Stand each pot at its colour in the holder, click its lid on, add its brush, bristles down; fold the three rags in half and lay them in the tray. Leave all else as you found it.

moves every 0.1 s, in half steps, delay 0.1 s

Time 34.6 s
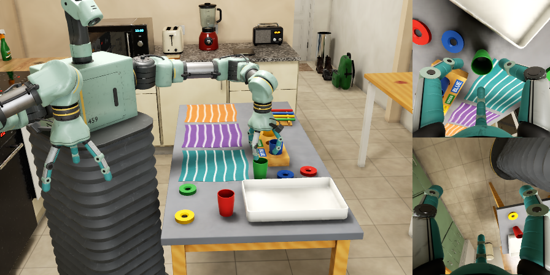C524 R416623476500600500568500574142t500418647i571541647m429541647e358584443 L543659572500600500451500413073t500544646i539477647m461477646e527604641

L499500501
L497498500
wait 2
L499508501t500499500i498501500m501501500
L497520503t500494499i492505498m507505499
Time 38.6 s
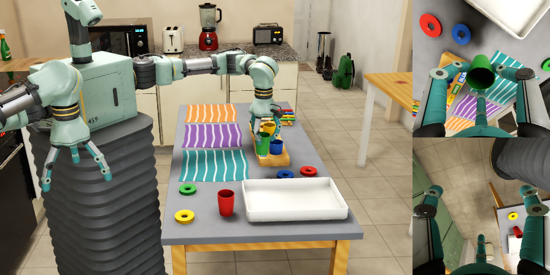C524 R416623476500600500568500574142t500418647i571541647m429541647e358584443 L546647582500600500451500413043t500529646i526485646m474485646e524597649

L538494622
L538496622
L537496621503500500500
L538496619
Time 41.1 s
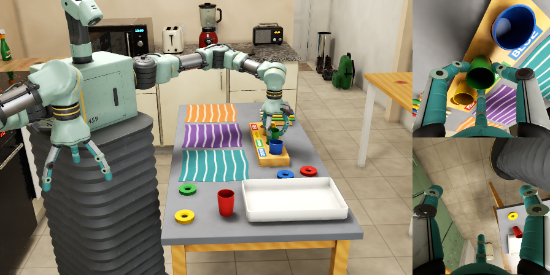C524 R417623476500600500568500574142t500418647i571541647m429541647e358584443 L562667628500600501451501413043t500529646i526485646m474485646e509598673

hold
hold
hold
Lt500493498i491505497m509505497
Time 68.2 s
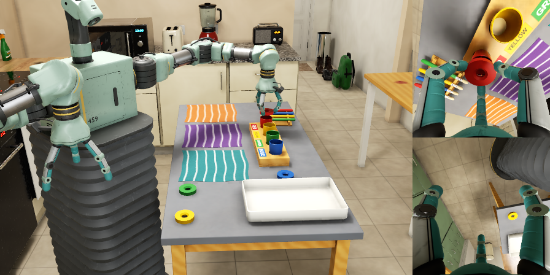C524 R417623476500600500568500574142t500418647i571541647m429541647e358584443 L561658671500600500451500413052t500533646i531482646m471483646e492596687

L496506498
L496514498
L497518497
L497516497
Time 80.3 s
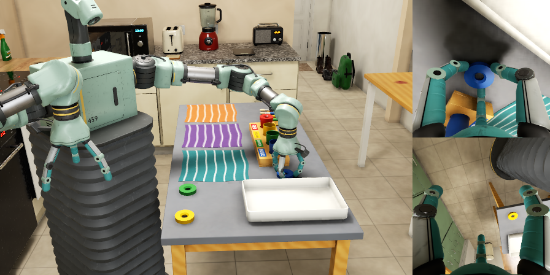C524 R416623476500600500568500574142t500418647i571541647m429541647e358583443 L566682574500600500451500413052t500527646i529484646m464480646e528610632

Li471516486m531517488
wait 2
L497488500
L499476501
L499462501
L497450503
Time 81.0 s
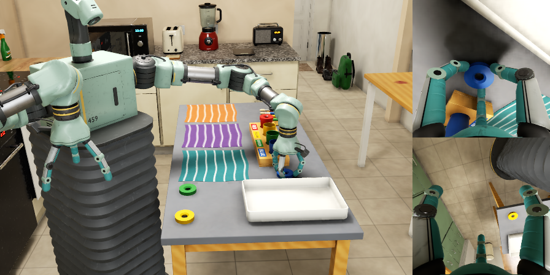C524 R417623476500600500568500574142t500418647i571541647m429541647e358583443 L566680574500600500451500413051t500527645i529484646m464480646e528608633

L496432501
L497412503
L496396514
L494394532
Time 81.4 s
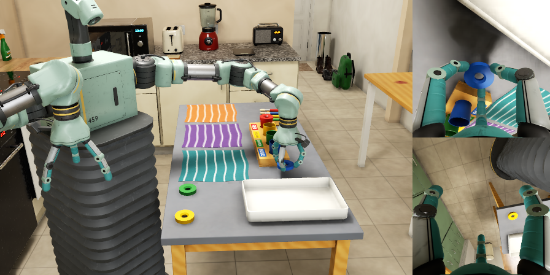C524 R416623476500600500568500574142t500418647i571541647m429541647e358583443 L566669574501600500451500413051t500527645i529484646m464480646e528602635

L491416565
L487446596i471515486
L484476617
L484490622
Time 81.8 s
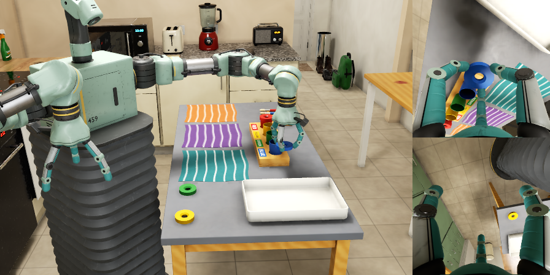C524 R416623476500600500568500574142t500418647i571541647m429541647e358583443 L565656585501600500451500413051t500527645i529483646m464480646e524597647

L485496611
L487498593
L490508563
L494516535t500480491i470515486m532516488
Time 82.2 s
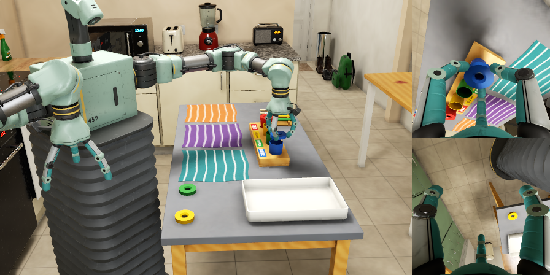C524 R417623476500600500568500574142t500418647i571541647m429541647e358583443 L563655603501600500451500413051t500527645i528483646m464480646e518597660

L496514514
hold
hold
hold
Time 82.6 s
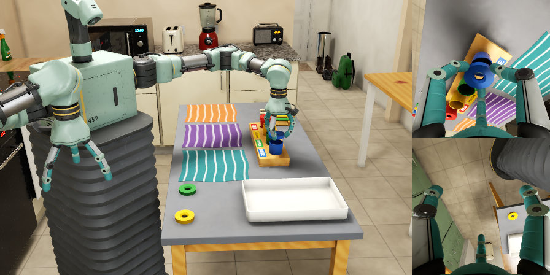C524 R417623476500600500568500574142t500418647i571541647m429541647e358583443 L562658606500600500451500413051t500527645i528483646m464480646e517597661

L496504496
L495512491
L495518488
L496518490
L496514493
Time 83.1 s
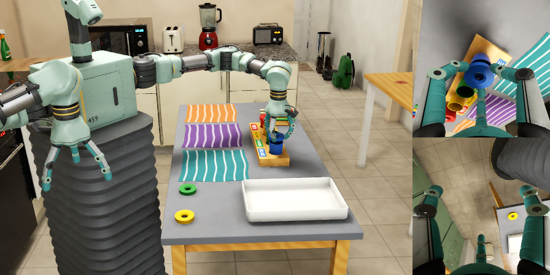C524 R417623476500600500568500574142t500418647i571541647m429541647e358583443 L562660605500600500451500413051t500527645i528483646m464480646e518598660

L497512497
L497510500
L497510500
L497510500
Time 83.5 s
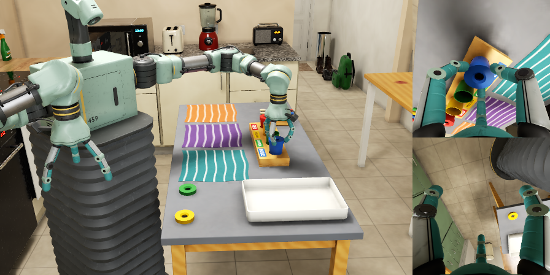C524 R417623476500600500568500574142t500418647i571541647m429541647e358583443 L562663604500600500451500413051t500527645i528483646m464480646e518599660

L497510500
hold
hold
hold
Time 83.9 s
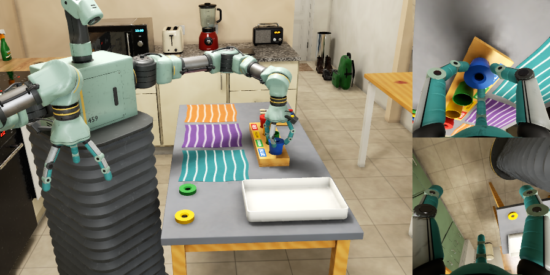C524 R416623476500600500568500574142t500418647i571541647m429541647e358583443 L562665604501600500451500413051t500527645i528483646m464479646e518599660

L499506501
L499508501i470514486m532515488
L499512501
L497514503
L497516503
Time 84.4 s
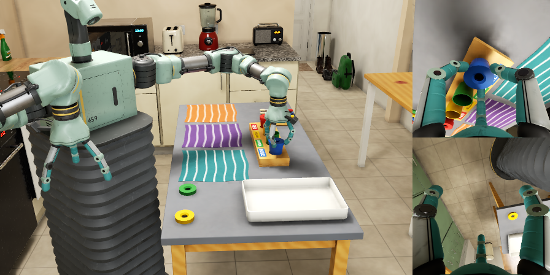C524 R416623476500600500568500574142t500418647i571541647m429541647e358583443 L562665604501600500451500413051t500526645i528483646m464479646e518599660

L499518501
hold
Lt500480491i472517486m530518488
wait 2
L498508504
L498500504
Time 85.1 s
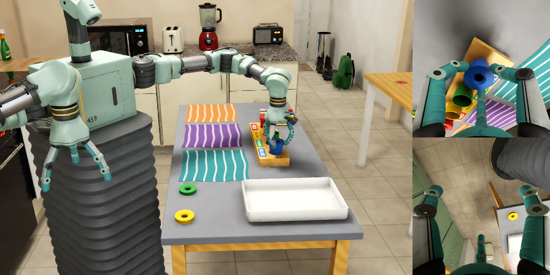C524 R416623476500600500568500574142t500418647i571541647m429541647e358583443 L562665604501600500451501413051t500526645i528483645m464479645e518599660

L498490504
L497480503
L497474503
L496470501
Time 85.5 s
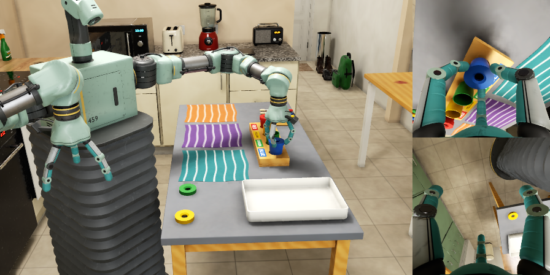C524 R417623476500600500568500574142t500418647i571541647m429541647e358583443 L562663604500600500451500413051t500526645i528483646m464480646e518599660

L496476501
L497486500500500500500
hold
hold
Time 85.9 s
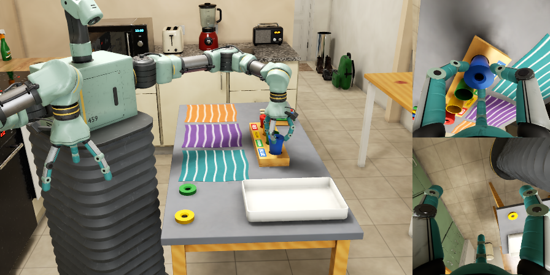C524 R416623476500600500568500574142t500418647i571541647m429541647e358583443 L562661604500600500451500413051t500526645i528483646m464480646e518598660

hold
L497496500
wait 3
L497502500
L497508500
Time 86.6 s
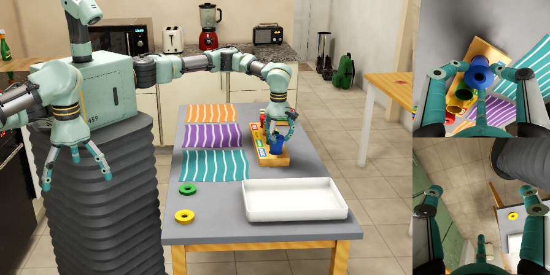C524 R417623476500600500568500574142t500418647i571541647m429541647e358583443 L562661604500600500451500413051t500526645i528483646m464480646e518598660

L497514500
L497514500
L497514500
L497512500
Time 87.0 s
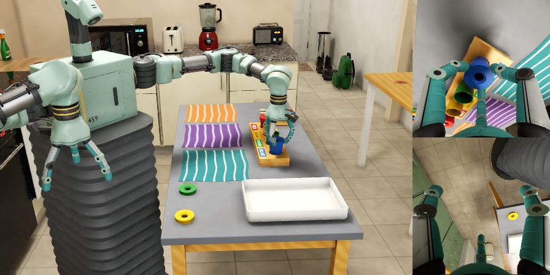C524 R417623476500600500568500574142t500418647i571541647m429541647e358583443 L562664604500600500451500413051t500526645i528483646m464480646e518599660

L497508500
hold
hold
Lt500484494i478513491m524513493
Lt500495498i492505498m508505499
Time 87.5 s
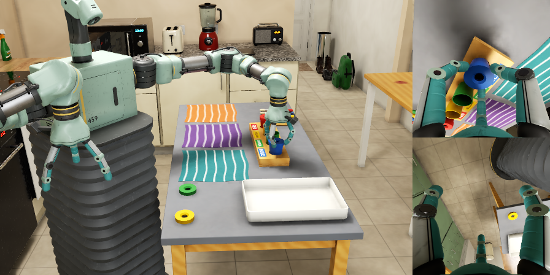C524 R416623476500600500568500574142t500418647i571541647m429541647e358583443 L562665604500600500451500413054t500528645i529483646m463479646e518599660

Lt500501500i501500500m499500500
Lt500502500i502499500m499499500
Lt500503500i502499500m498499500
Lt500504500i503498500m497498500
Lt500517501i510494500m490494500
Lt500517501i510494500
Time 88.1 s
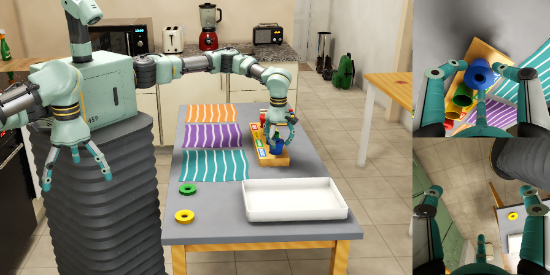C524 R417623476500600500568500574142t500418647i571541647m429541647e358583443 L562665604500600500451500413066t500535646i534480646m458477646e518599660

Lm495497500
Lt500505500m501500500
Lm504502500
Lm505502500
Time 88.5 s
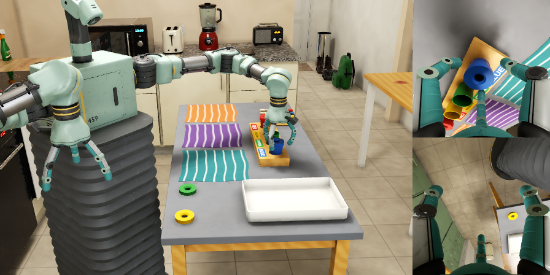C524 R417623476500600500568500574142t500418647i571541647m429541647e358583443 L562665604500600500451500413082t500548646i541476646m455474646e518599660

hold
hold
L497486500
L496474501
L487456495t500495500i495503500m506503500
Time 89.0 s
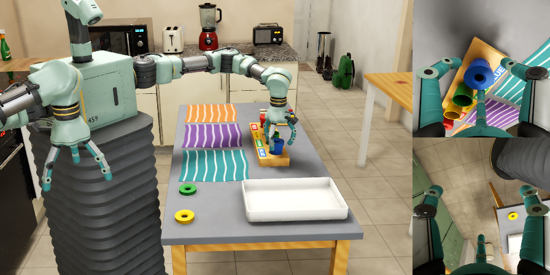C524 R417623476500600500568500574142t500418647i571541647m429541647e358583443 L562665604500600500451500413080t500548646i541476646m458475646e518599660

L475448487t500499500i500500501m501501500
L449456471
L421474455
L402490443
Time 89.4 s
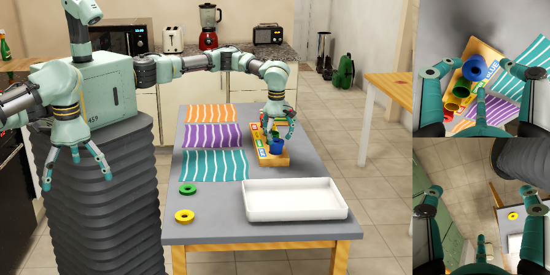C524 R417623476500600500568500574142t500418647i571541647m429541647e358583443 L557657601500600500451500413077t500546646i541476647m460477646e518597661

L395496438
L394496437
L393496438
Re504500502 L393498438e522500461
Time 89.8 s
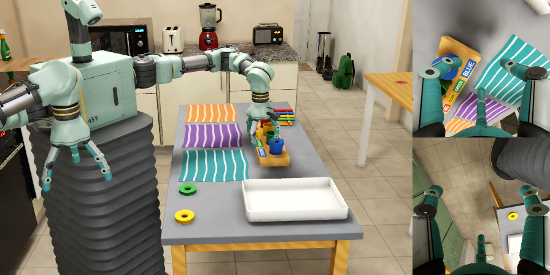C524 R417623476500600500568500574142t500418647i571541647m429541647e358583443 L540657591501600500451501413078t500547646i541476647m459477646e519598658

L393498438
L393498438
L393496438
L393496438
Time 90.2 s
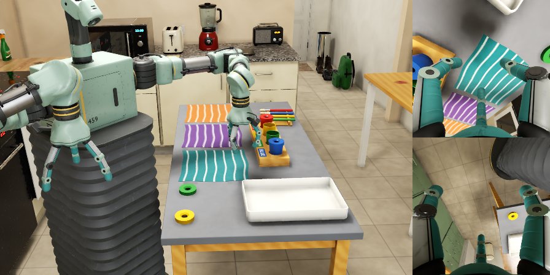C524 R416623476500600500568500574142t500418647i571541647m429541647e358583443 L522657580501600500451501413078t500547646i541476647m459477646e524599649

L393498438
L393498438
L394498437
L394498440
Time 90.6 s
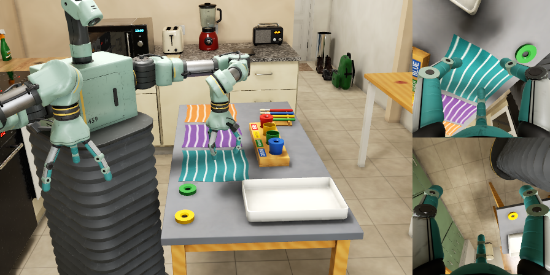C524 R416623476500600500568500574142t500418647i571541647m429541647e358583443 L504657570501600500451501413078t500547646i541476647m459477646e529601633

L394498440
L398504441
L408514446499500501500
L428536460
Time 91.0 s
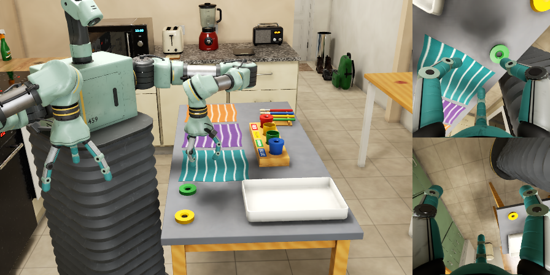C524 R416623476500600500568500574142t500418647i571541647m429541647e358583443 L487657559501600500451501413078t500547646i541476647m459477646e531604610

L452556476
L475568490
L490570498
L497558503
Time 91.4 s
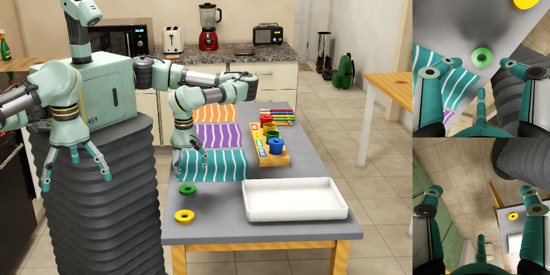C524 R416623476500600500568500574142t500418647i571541647m429541647e358583443 L479667555500600500451501413078t500547646i541476647m459477646e529612602

L499544501
L500524503
hold
hold
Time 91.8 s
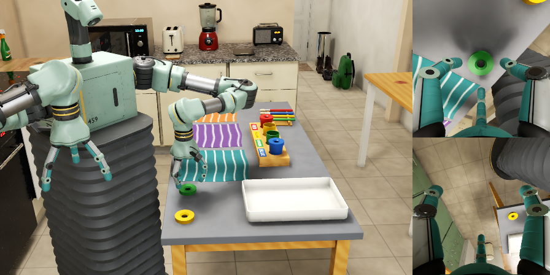C524 R416623476500600500568500574142t500418647i571541647m429541647e358583443 L479674555500600500451500413078t500547646i541476647m459477646e529616603

L499498501
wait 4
L500498503
hold
hold
L501506501t500497500i497502499m503502500
L501516501t500489498i486508497m513508498
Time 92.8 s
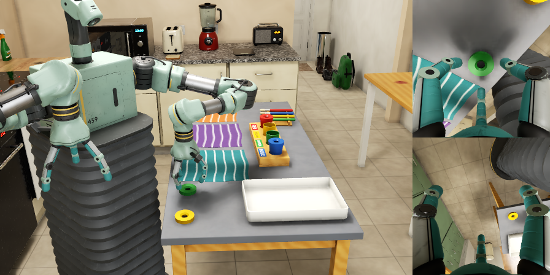C524 R416623476500600500568500574142t500418647i571541647m429541647e358583443 L479675555500600500451500413077t500546646i540477647m460477646e529616604

L503526500t500496500i495503499m505503500
L503532500t500502501i502499501m498499501
L503532500t500505501
L501526501
